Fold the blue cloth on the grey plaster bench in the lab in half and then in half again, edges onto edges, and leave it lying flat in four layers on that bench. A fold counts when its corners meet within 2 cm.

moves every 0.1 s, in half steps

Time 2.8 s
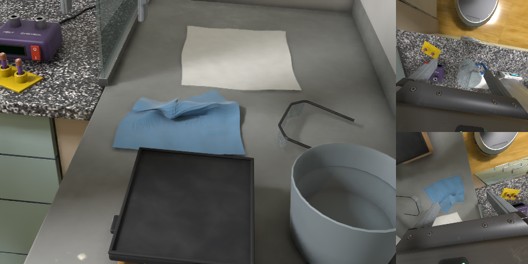C535 R468580436500600500401500515110e465497374 L363575474500600500401500514110e303489444

R500500500500500500495
R502508504500490500500
R505520511500474500487
R510534519500460500500
R515542526500450500491
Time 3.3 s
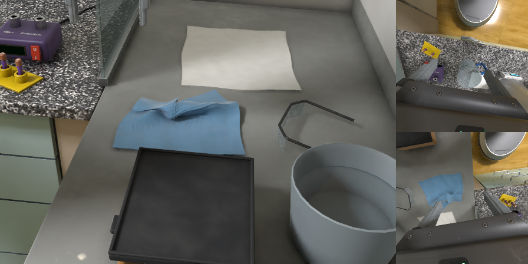C535 R469585438500600500400500494090e466498377 L363575474500600500401500514110e303489444

R518548528500442500500
R518552530500436500490
R518554532500432500500
R520556534502430500491
R521558536502428500500
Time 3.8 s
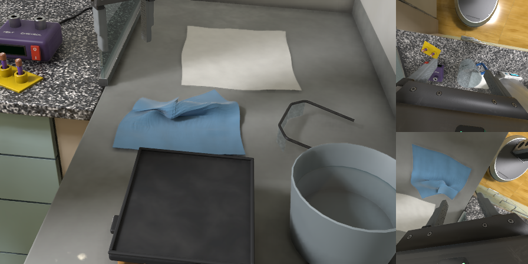C535 R474599446500600500420499440069e468503388 L363575474500600500401500514110e303489444

R521560536502426500491
R520558534500428500500
R520556534500430500492
R518552532502436498500
R518546528502440500495
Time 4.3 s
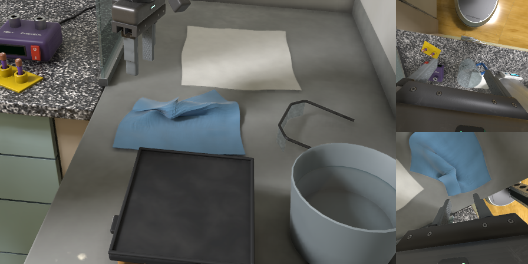C535 R479613455500600500469500405047e469509401 L363576474500600500401500514110e303489444

R515540524502448500500
R513536521502454500500
R508526515502468500500
hold
hold
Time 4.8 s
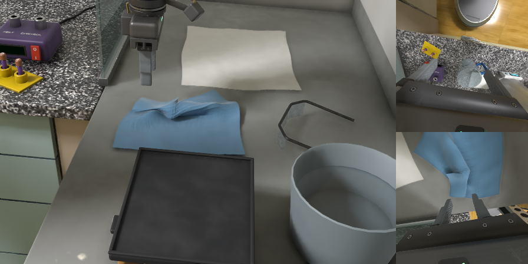C535 R482620459500600500497500400047e468513408 L363576474500600500401500514110e303489444

R498498498500500498500
hold
hold
R497526504
R493554507500500500497
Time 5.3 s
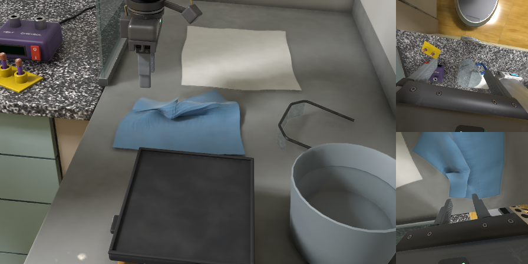C535 R481623459500600500497500400047e468513409 L363575474500600500401500514110e303489444

R491570507
R491566509
R493552505
R496534502
R498522500
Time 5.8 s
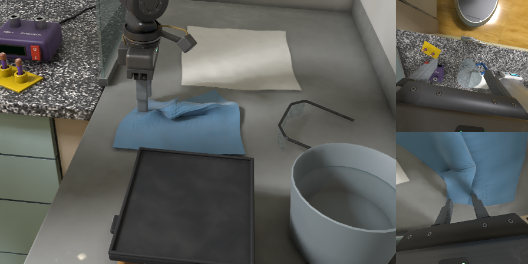C535 R480637461500600500497500400044e470522415 L363576474500600500401500514110e303489444

R500518500
R500512500
R500510500
hold
hold
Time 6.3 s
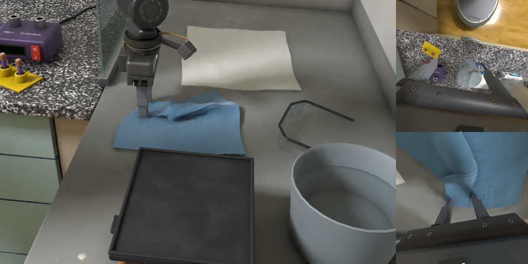C535 R480639461500600500497500400044e471525416 L363576474500600500401500514110e303489444

hold
hold
R498504500
R500508500
R500510500
R500508500
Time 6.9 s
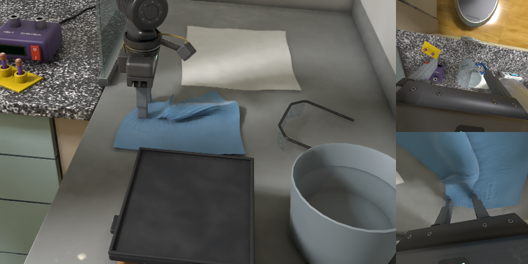C535 R480640461501600500497500400044e471525417 L363575474500600500401500514110e303489444

L500500500
hold
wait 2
R498508498500498502514
R496506499500494502527
R494506499500492502500
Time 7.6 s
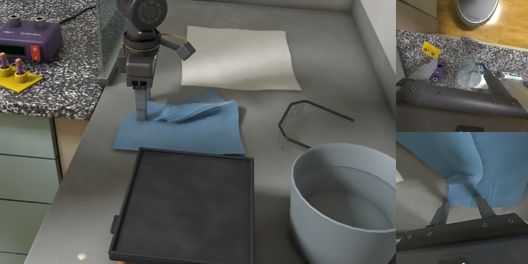C535 R479640461500600500499500400067e471525417 L363575474500600500401500514110e303489444

R496506499500492500525
R496506499500492500500
R496506499500492500513
R494506499500492502500
R496506499500492502513
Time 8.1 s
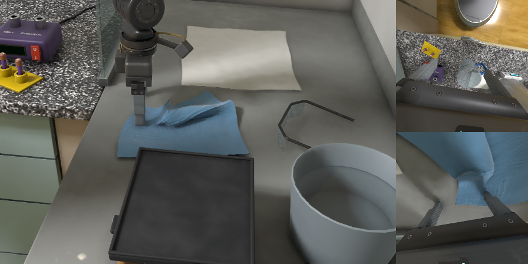C535 R478640461500600500506500400104e470525418 L363575474500600500401500514110e303489444

R496506499
R498506498502496500500
R498506498502496500500
R498506498502496500500
hold
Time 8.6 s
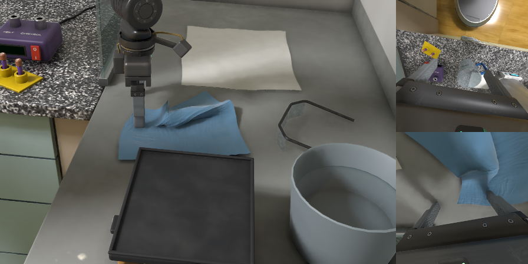C535 R477640461501600499510499401110e469524418 L363575474500600500401500514110e303489444

hold
hold
R500490498502500502496
R500474498502500502470
R500462500
R500462500500500500460
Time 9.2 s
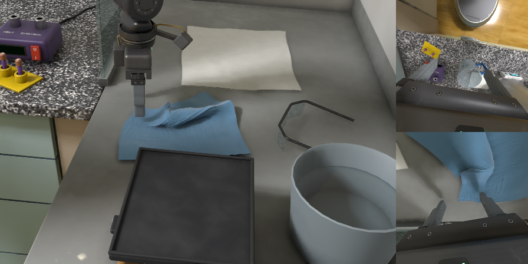C535 R477635461500600500511500401073e469521416 L363575474500600500401500514110e303489444

R500468496500500500470
R501478494500500500460
R501492496500500500471
R502504498500500500463
R500516500
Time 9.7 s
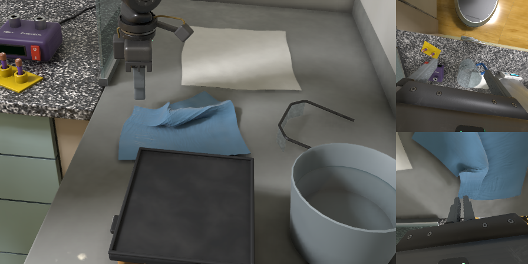C535 R478632460500600500511500401001e469519413 L363575474500600500401500514110e303489444

R500522500
R500526500
R500526500
R500524500
R500522500
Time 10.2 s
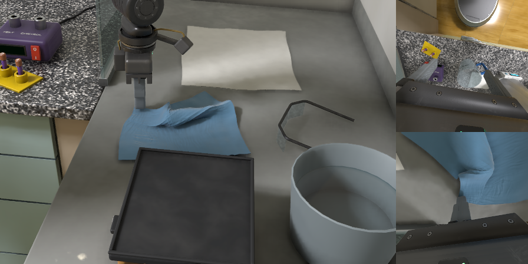C535 R478639460500600500511500401000e470523416 L363575474500600500401500514110e303489444

R500518500
R498514500
hold
hold
hold
R501506510500502502500
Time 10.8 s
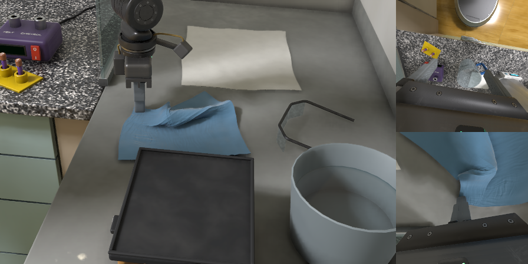C535 R478640460500600500511500401000e470524417 L363575474500600500401500514110e303489444

R500506520502502504500
R502506530504502503500
R500506536506504503500
R501504540509504505500
R501504542509504505500
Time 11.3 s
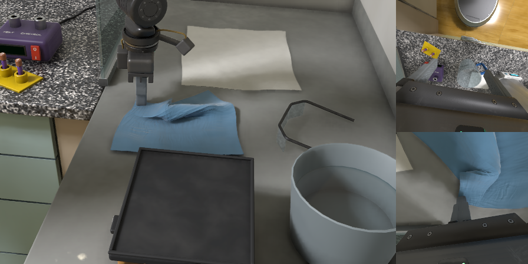C535 R478640467497600504508504400000e470526419 L363575474500600500401500514110e303489444

R501504544509504505500
R499504544507504505500
R499504542507504505500
R501504540507504505500
R500504534506504503500
